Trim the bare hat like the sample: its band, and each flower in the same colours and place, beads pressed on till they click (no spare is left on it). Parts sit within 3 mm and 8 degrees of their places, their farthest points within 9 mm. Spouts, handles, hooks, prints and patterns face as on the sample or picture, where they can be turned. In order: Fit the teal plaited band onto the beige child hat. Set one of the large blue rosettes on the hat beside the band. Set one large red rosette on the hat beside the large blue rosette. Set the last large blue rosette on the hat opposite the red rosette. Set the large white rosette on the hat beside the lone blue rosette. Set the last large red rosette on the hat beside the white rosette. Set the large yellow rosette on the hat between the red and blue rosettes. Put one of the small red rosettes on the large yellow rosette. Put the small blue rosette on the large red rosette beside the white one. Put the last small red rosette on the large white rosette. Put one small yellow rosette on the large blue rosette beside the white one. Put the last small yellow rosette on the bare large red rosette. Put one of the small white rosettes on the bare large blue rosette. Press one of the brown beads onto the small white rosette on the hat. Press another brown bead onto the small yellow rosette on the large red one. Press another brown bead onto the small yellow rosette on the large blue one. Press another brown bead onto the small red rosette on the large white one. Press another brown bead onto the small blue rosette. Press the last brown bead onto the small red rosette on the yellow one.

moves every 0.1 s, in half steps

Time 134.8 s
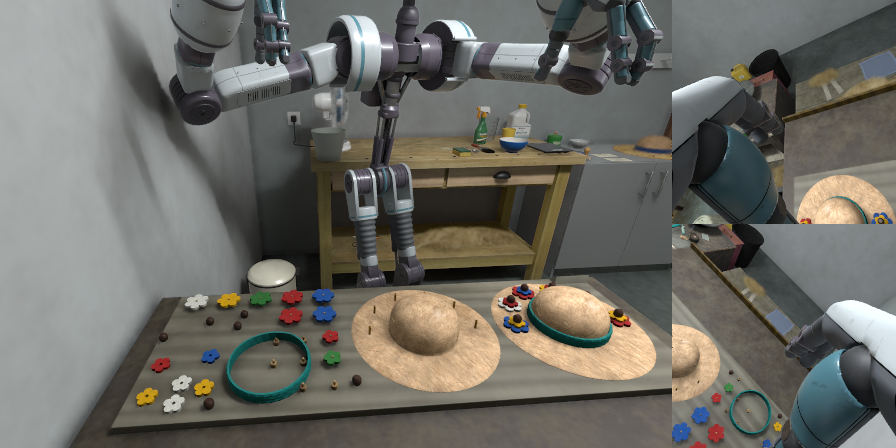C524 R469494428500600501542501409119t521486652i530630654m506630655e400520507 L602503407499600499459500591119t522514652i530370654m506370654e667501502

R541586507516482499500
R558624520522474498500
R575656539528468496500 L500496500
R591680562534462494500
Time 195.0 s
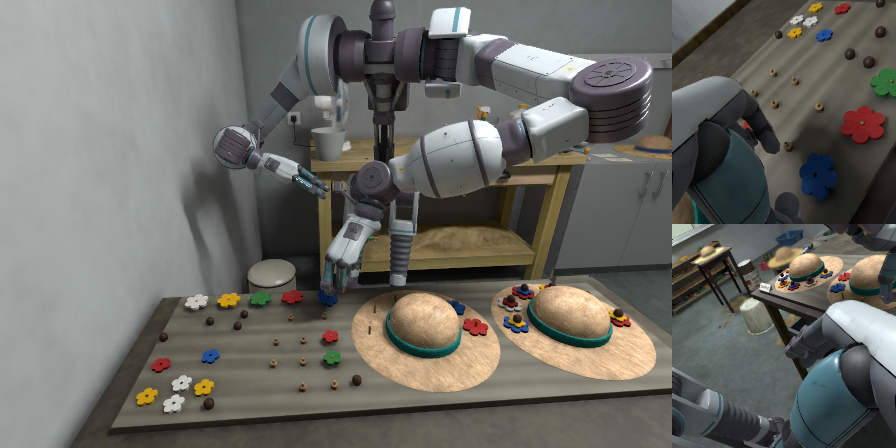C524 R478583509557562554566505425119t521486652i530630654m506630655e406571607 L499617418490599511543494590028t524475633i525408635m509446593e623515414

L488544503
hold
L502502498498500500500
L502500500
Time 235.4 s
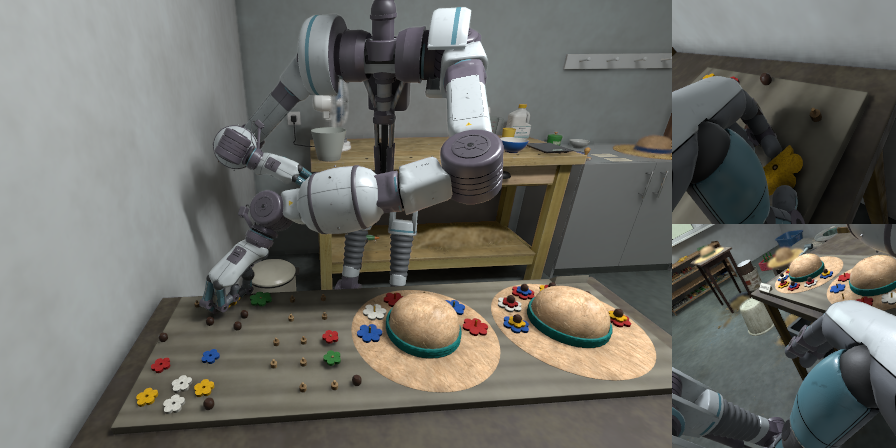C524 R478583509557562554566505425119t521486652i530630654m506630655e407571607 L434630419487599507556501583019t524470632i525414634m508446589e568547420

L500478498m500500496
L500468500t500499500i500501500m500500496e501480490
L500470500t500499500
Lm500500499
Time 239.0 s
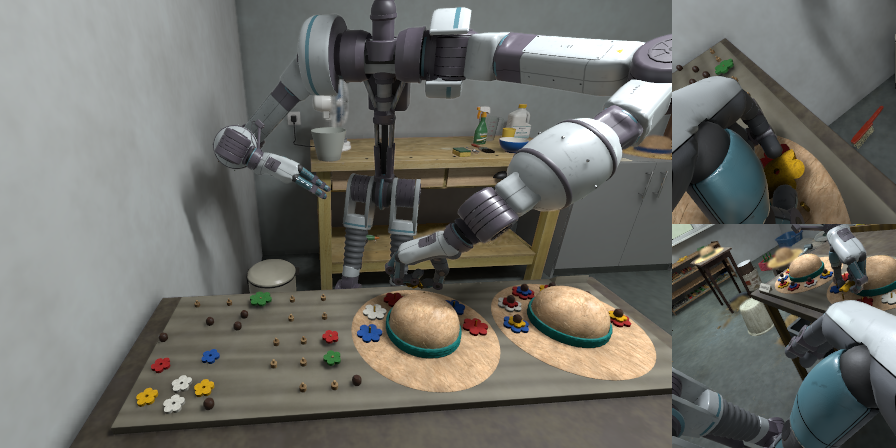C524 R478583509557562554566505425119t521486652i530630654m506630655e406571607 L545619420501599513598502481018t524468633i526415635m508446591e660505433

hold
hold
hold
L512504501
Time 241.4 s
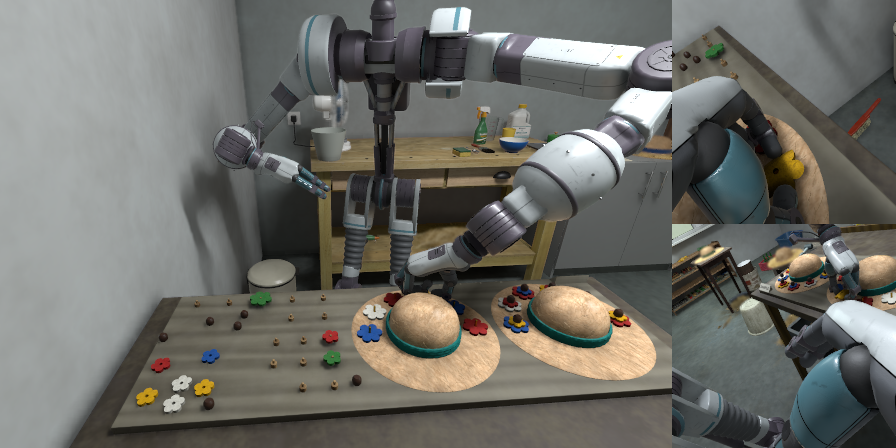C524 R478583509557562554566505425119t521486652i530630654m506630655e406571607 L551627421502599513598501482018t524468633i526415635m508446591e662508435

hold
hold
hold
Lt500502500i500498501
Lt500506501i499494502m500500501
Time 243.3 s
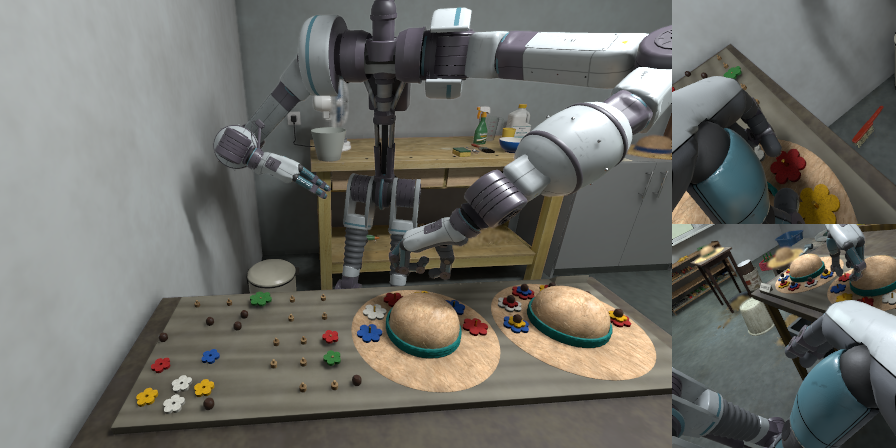C524 R478583510557562554566505425119t521486652i530630654m506630655e406571607 L544610417501599512598501480021t525470634i525413636m508445589e661500433

L409484436502504500500t499506499i499495499m500500504e418504442
L407494437500504500500e412508444
L411498438500504500500t500507501i499493501m500500505e410512448
L411500440500504500500e410516452
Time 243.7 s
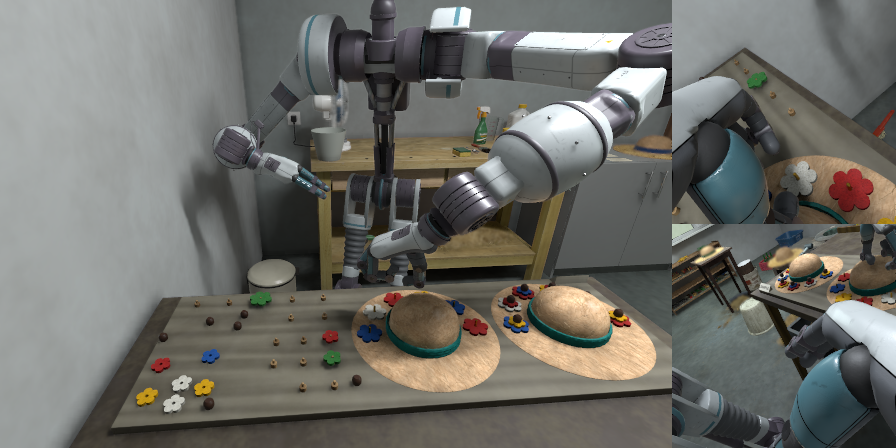C524 R478583509557562554566505425119t521486652i530630654m506630655e406571607 L526608405502599513597501477028t524475633i525408635m508446592e643501421

L411502438498504502500e411518456
L409508436498504502500e409522463
L411520438e405530467
L418536444498504500500e406540473
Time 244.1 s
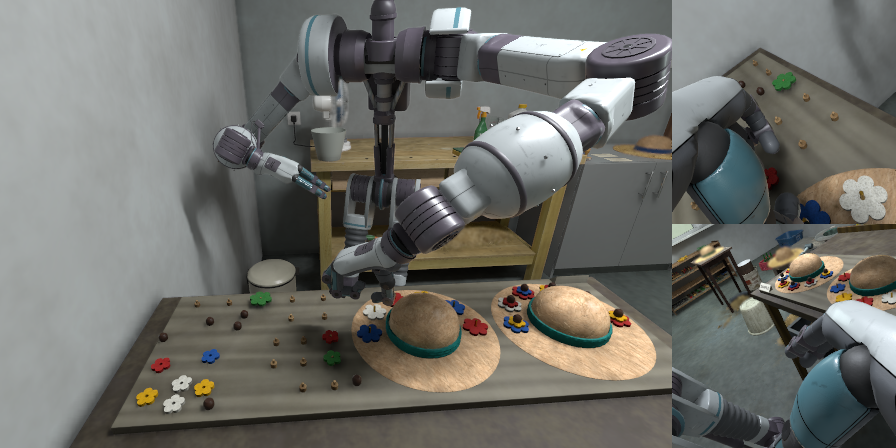C524 R478583509557562554566505425119t521486652i530630654m506630655e406571607 L508609392502599514597502475029t524476633i524408635m508446593e624506413

L428552451e410548480
L449564466498504500500e429552491
L472562478e454546499
L493546492e480530501
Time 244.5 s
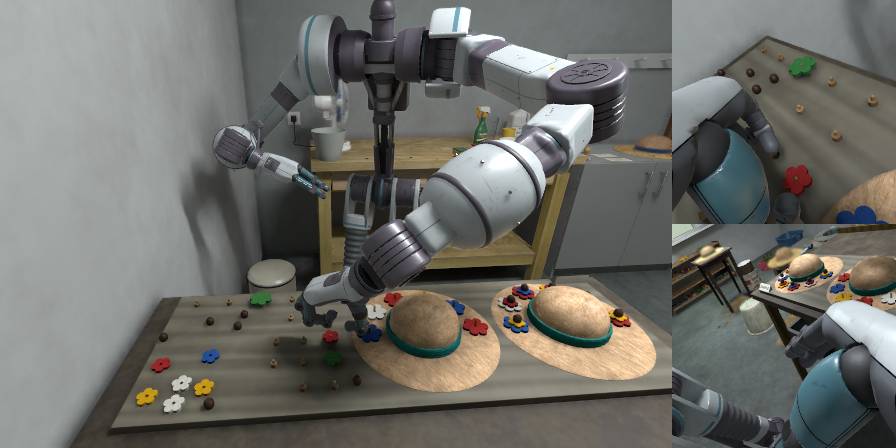C524 R478583509557562554566505425119t521486652i530630654m506630655e406571607 L496621385503599514596501472029t524476633i524408635m508446593e609516411

L500520500e498512502
Le504498502
hold
Lt500499500i500502500
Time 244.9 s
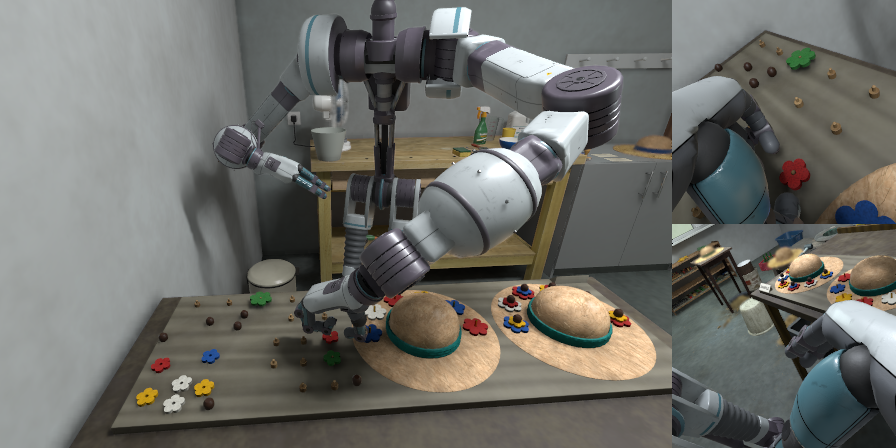C524 R478583509557562554566505425119t521486652i530630654m506630655e406571607 L496623385502599513596501472029t524476633i524408635m508446593e608518411

L496502506500496500500t500495500i501505500
L495502512500494502500t500496500
L495504512500492502500t500495500i501505500
L499508510500494500500i500505500
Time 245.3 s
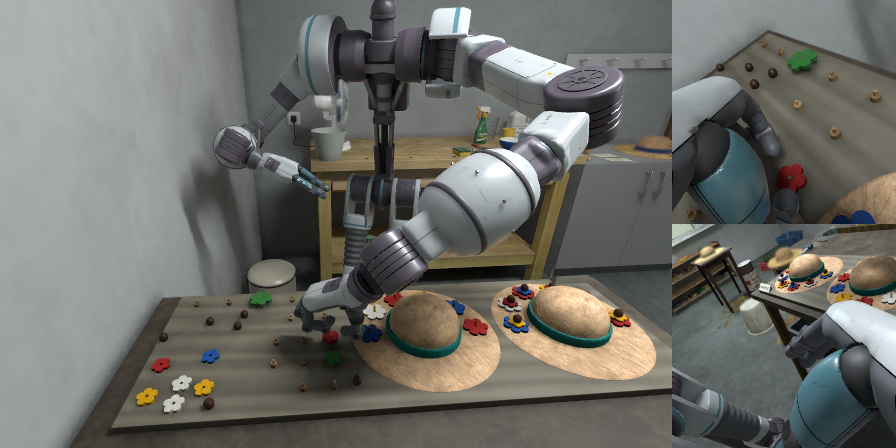C524 R478583509557562554566505425119t521486652i530630654m506630655e406571607 L495624386501599513597502476022t524472633i525413635m508446593e609518411

L498514506t500497500
L498520502t500498500
L498524500t500498500
L500520500t500501500i500501500e494508500
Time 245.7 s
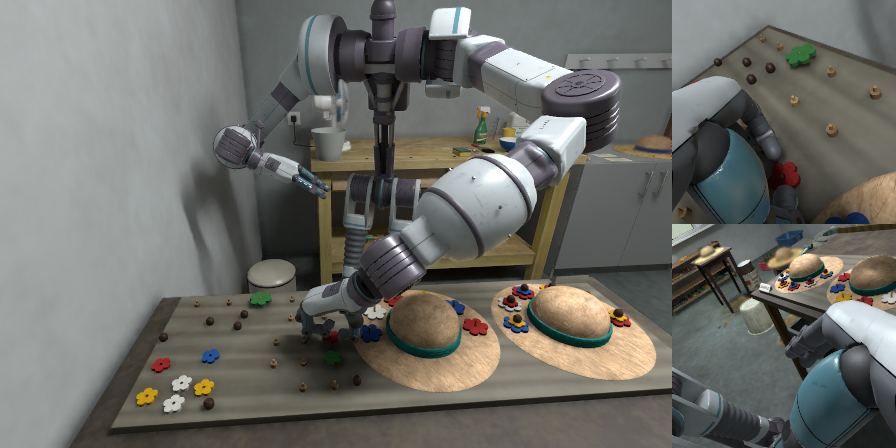C524 R478583509557562554566505425119t521486652i530630654m506630655e406571607 L495627387501599513597502477017t524468633i526416635m508446593e609520411

L502512500t500496498i501506498m500500497
L500504500t500498500i500501500m500501500
Lt500496499i500503499m500500499
Lt499500501i499497502m500500502
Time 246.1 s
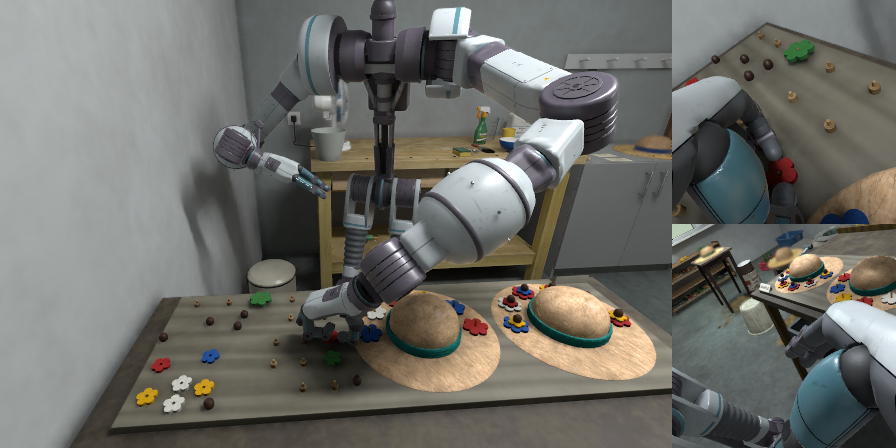C524 R478583509557562554566505425119t521486652i530630654m506630655e406571607 L495629387501599513597502477014t525467633i526419634m508446592e608520411

hold
Li499497501
Lt500499500i500502500
Li500502499
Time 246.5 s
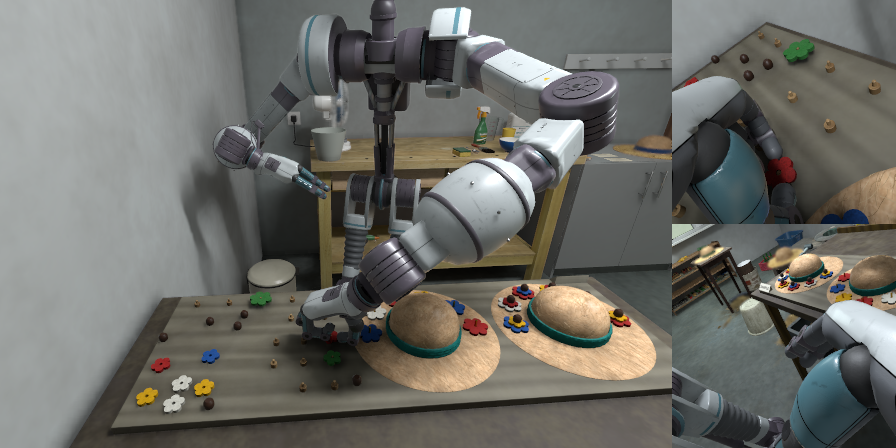C524 R478583509557562554566505425119t521486652i530630654m506630655e406571607 L495629387501599513597502477015t524466633i525417636m508446593e608520411

Lt501498499i501504499m500500497
Lt500497500i500502500m500500499
Lt500499499i500502499m500500499
Lt500498499m500500497
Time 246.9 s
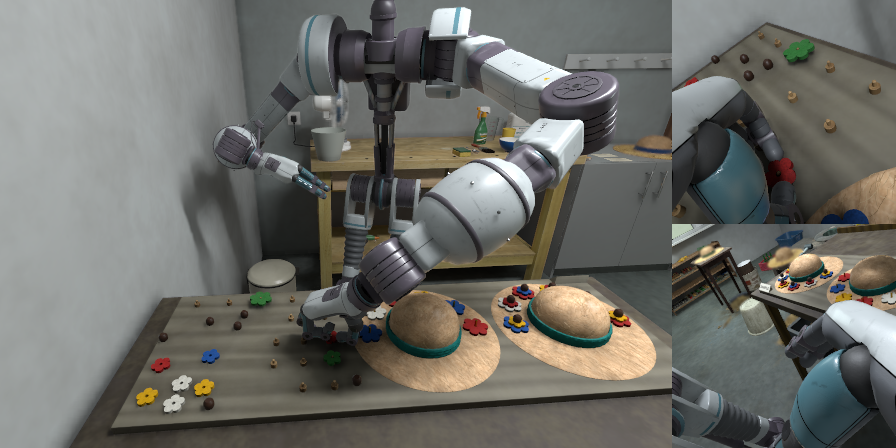C524 R478583509557562554566505425119t521486652i530630654m506630655e406571607 L495629387501599513597502477011t524464633i526420635m509446592e608520411

Li500502499m500500496
Lm500500496
Lm500500496
Lt500499500
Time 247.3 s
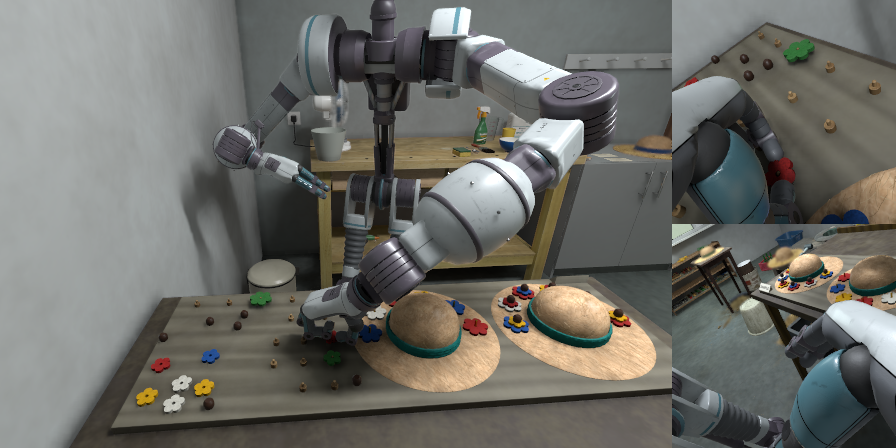C524 R478583509557562554566505425119t521486652i530630654m506630655e406571607 L495629387501599513597502477010t524464632i526420634m509446587e608520411

L500498500i500502500
L500492500m500500499
L502484498t500498500
L502472500
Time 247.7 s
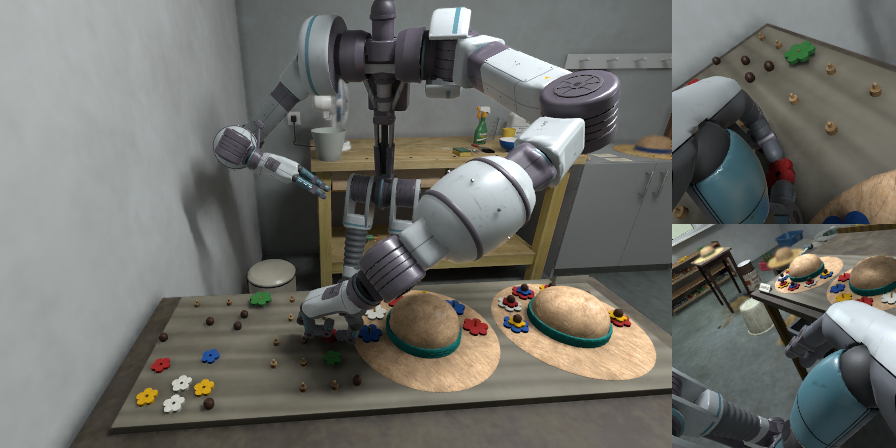C524 R478583509557562554566505425119t521486652i530630654m506630655e406571607 L495628387501599513597502477010t524464633i526421635m509446585e609519411

L500468500
L500476500i500501500
Lm500500501
Lm500500502
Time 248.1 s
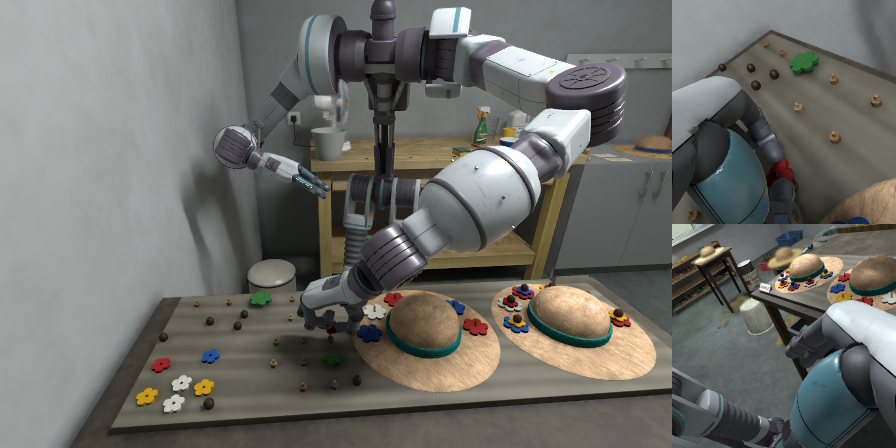C524 R478583509557562554566505425119t521486652i530630654m506630655e406571607 L495623387501599513597502477008t524462633i526423635m509446585e610517411

Lm500500503
L498498502
L496486504m500500502
L491478511500500502500m500500502e502480496
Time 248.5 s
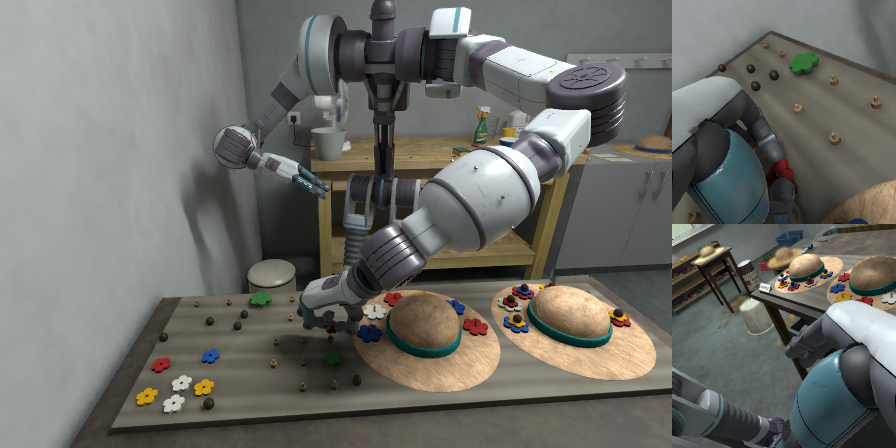C524 R478583509557562554566505425119t521486652i530630654m506630655e406571607 L495622387501599513597502477007t524462633i526423635m509446588e610516411

L476482528
L463502543m500500502
L465526539500502502500
L480544522
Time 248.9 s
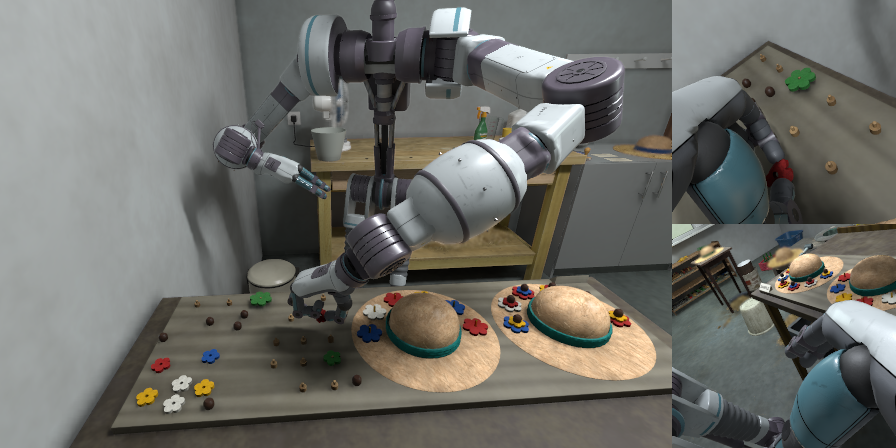C524 R478583509557562554566505425119t521486652i530630654m506630655e406571607 L489621393500599513597503477007t524462633i526423635m509446590e607515410

L493542509
L498528502e490514503
L500516500
L500512502
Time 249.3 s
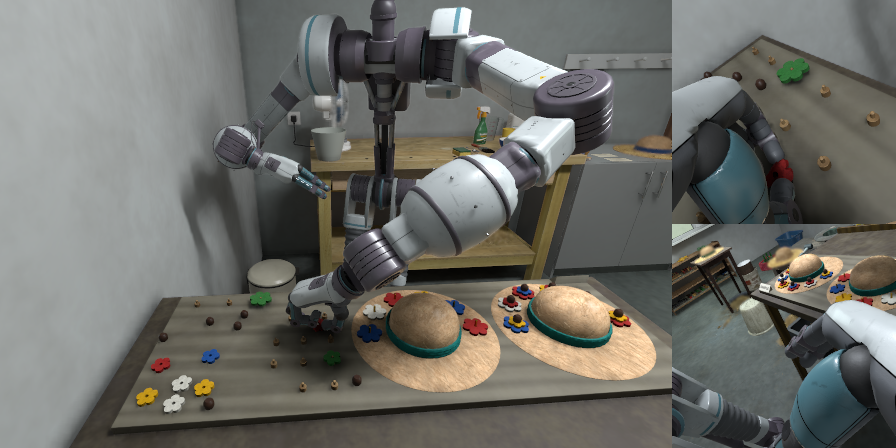C524 R478583509557562554566505425119t521486652i530630654m506630655e406571607 L488628395499599513597504476007t524462633i526423635m509446590e605519411

L500510502
hold
L500500498
hold
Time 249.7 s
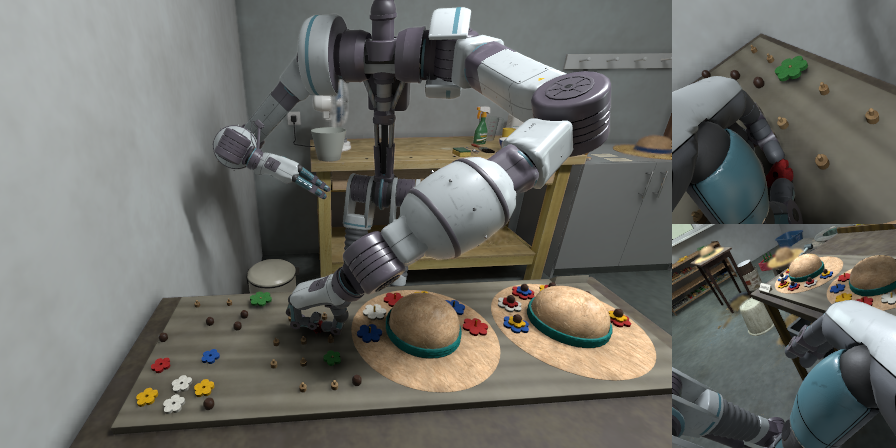C524 R478583509557562554566505425119t521486652i530630654m506630655e406571607 L488629395499599513597504476007t524462633i526423635m509446590e605520411

hold
Lt500502501i500498501m500500501
Lt500506502i499494501m500500502
Lt500508501i499492500m500500503
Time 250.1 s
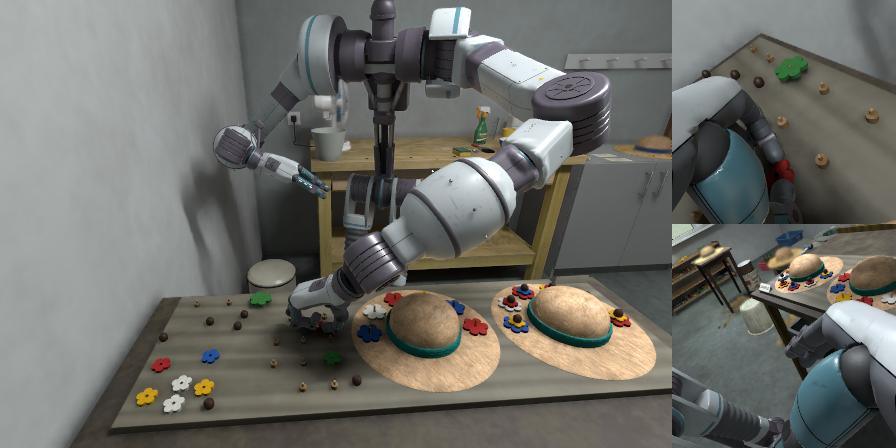C524 R478583509557562554566505425119t521486652i530630654m506630655e406571607 L488629395499599513597504476009t524463633i526422635m509446591e605520411

Lm500500502
Lt500503499
Li500498500
hold
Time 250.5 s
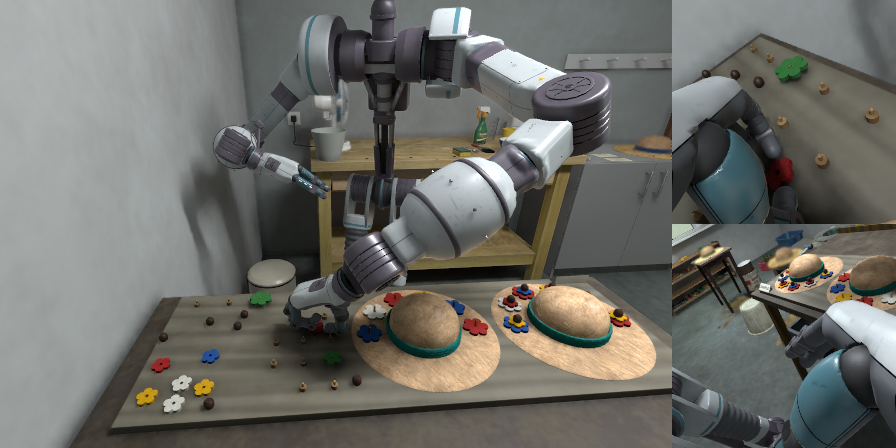C524 R478583509557562554566505425119t521486652i530630654m506630655e406571607 L488629395499599513597504476019t524470633i525414635m509446593e605520411

hold
hold
L500496498
L500480496
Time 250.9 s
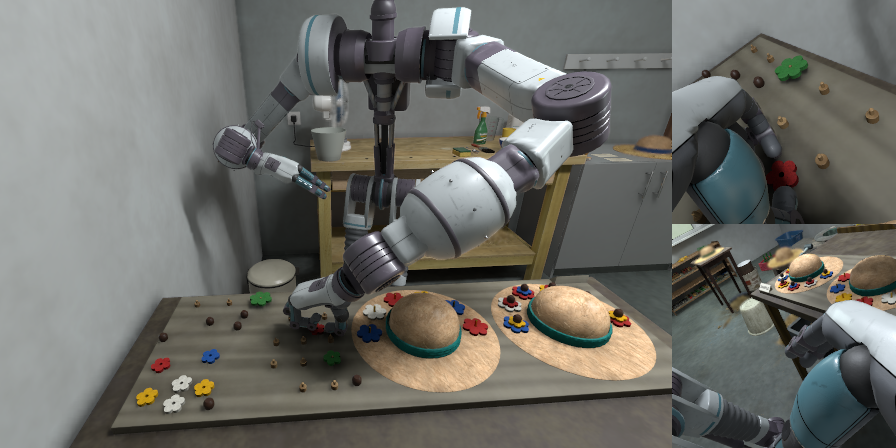C524 R478583509557562554566505425119t521486652i530630654m506630655e406571607 L488629395499599513597504476020t524470633i525413635m509446593e605520411

L499466488
L496472474
L496488466e488498497
L496500474
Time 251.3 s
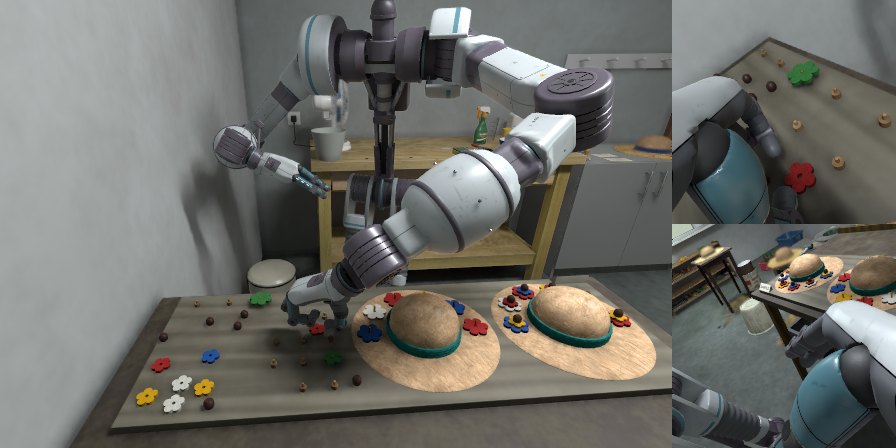C524 R478583510557562554566505425119t521486652i530630654m506630655e406571607 L487624391499599513597504476020t524470633i525413635m509446593e605519410

hold
hold
L500498502
hold
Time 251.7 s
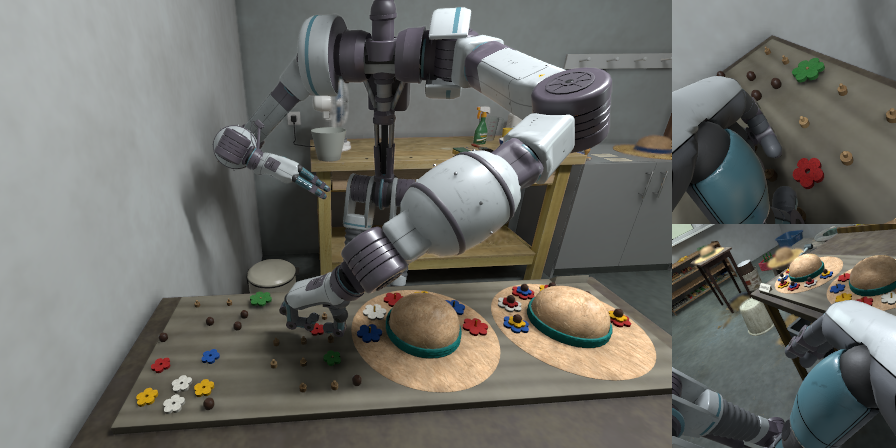C524 R478583509557562554566505425119t521486652i530630654m506630655e406571607 L487624389499599513597504476020t524470633i525413635m509446593e604519410

hold
L501500510
L502502524
L502506530500500502500
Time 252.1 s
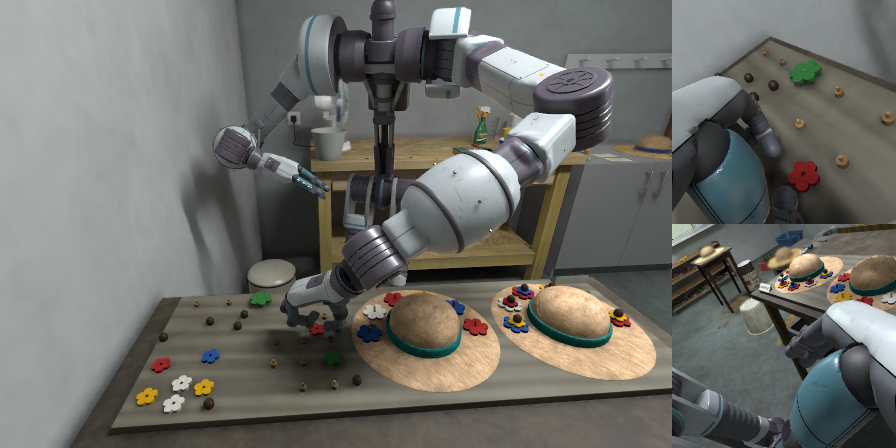C524 R478583509557562554566505425119t521486652i530630654m506630655e406571607 L487624392500599513597504476020t524470633i525413635m509446593e605518410

L502512526
L501518516
L498522506
L498524500
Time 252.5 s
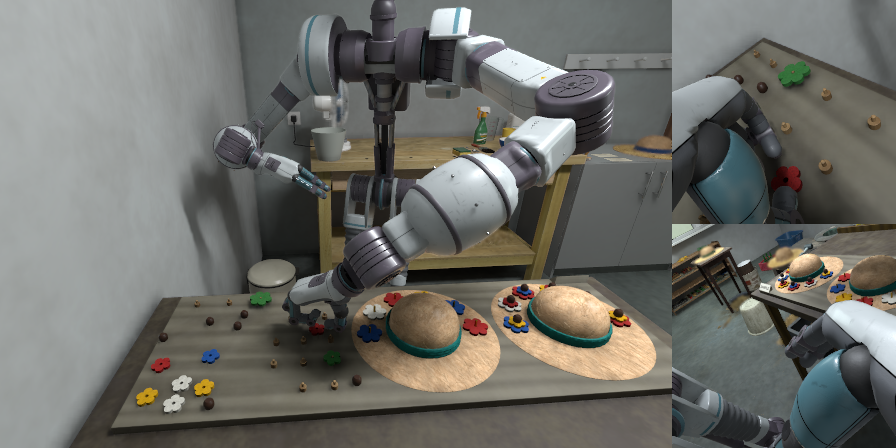C524 R478583509557562554566505425119t521486652i530630654m506630655e406571607 L487627395499599513597505476020t524470633i525413635m509446593e606520411

L500522500e492512503
L502514500e494504500
hold
L500504500
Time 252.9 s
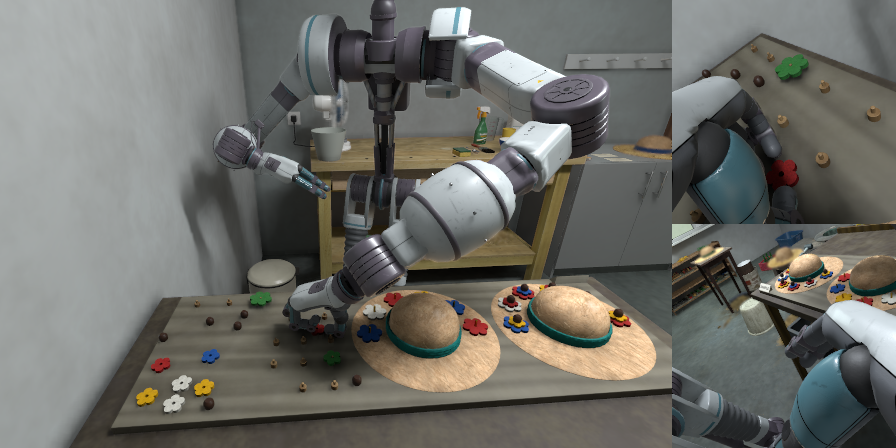C524 R478583509557562554566505425119t521486652i530630654m506630655e406571607 L487630395499599513597505476020t524470633i525413635m509446593e605522411

hold
hold
Lt500497501i500504500
Lt500496501i500505500
hold
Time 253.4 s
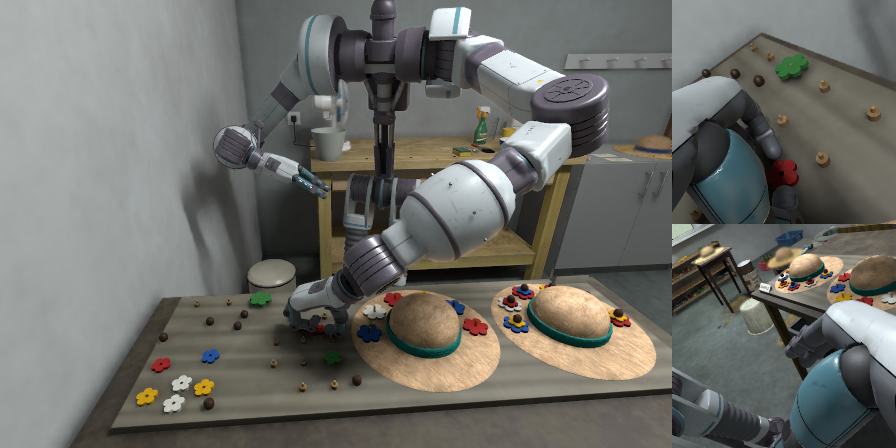C524 R478583509557562554566505425119t521486652i530630654m506630655e406571607 L487630395499599513597504476017t524469633i525416635m509446593e605521411

Lt500496500i501504500
Li500503500
hold
L498504502t500497500i500501500
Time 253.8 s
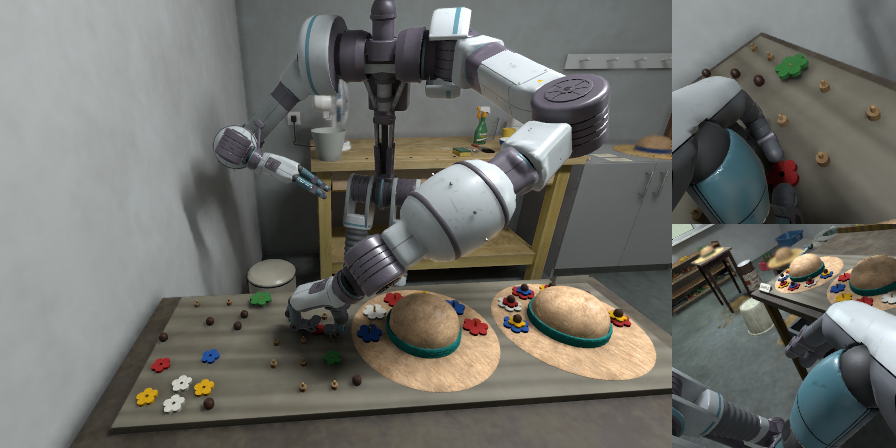C524 R478583509557562554566505425119t521486652i530630654m506630655e406571607 L487630395499599513597504476013t524467633i526420635m509446593e605521411

Lt500500499
Lt500499499i500502499m500500497
Lm500501496
Lt500498500i500503499
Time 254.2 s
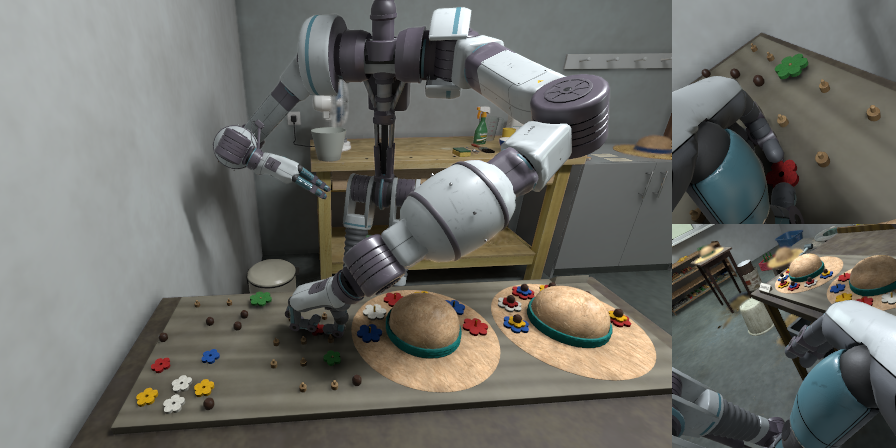C524 R478583509557562554566505425119t521486652i530630654m506630655e406571607 L487630395499599513597504476013t524466633i526421635m509446591e605522411

Lm500500496
Lm500500496
hold
L498500502m500499497
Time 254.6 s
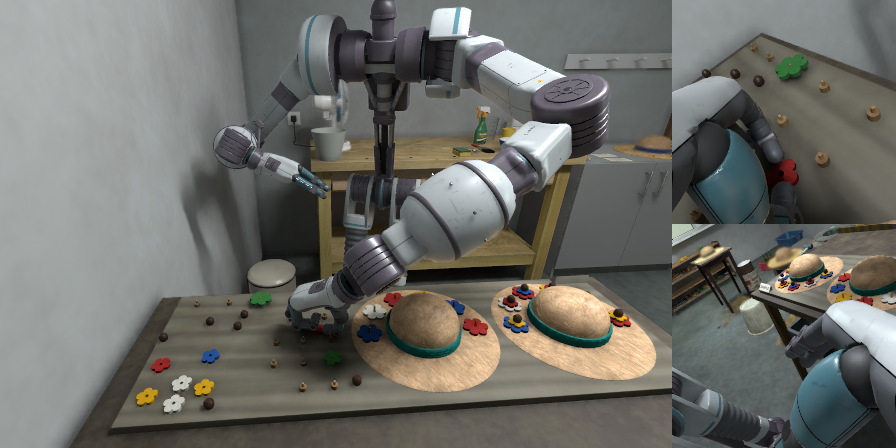C524 R478583509557562554566505425119t521486652i530630654m506630655e406571607 L487630395499599513597504476011t524465633i526421635m509446586e605522411

L498492500
L500480500t500498500i500502500
L500466500t500499500i500500501
L500470500t500499500m500500501
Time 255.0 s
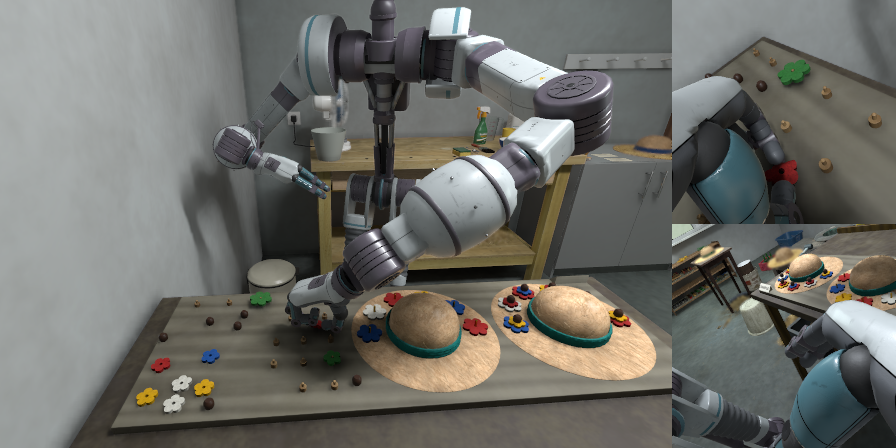C524 R478583509557562554566505425119t521486652i530630654m506630655e406571607 L487627395499599513597505476009t524464633i526423635m509445584e606519411

Lt500499500i500499500
L500498500
L500500500m500500502
Li500499500
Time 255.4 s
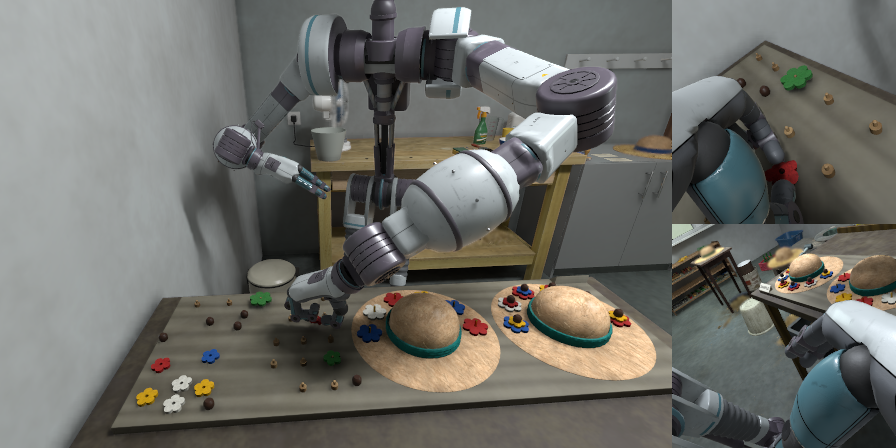C524 R478583509557562554566505425119t521486652i530630654m506630655e406571607 L487625395499599513597505476009t524463633i526422635m509445585e606518411

L500486500m500500503
L500464502e508470495
L516444505500496500500m500500502e528452496
L539438515m500500502e552446502
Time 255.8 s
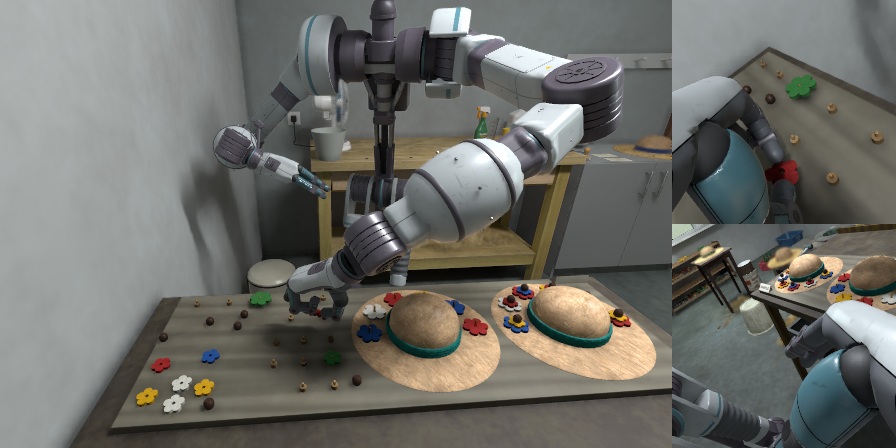C524 R478583509557562554566505425119t521486652i530630654m506630655e406571607 L488618395498599513597505477010t524463633i526421635m509445588e609513410

L568452525502494500500e577454512
L589466534502494500500e592462521
L603486539502494500500t500501500e600474529
L605494540502496500500m500500501e601480535
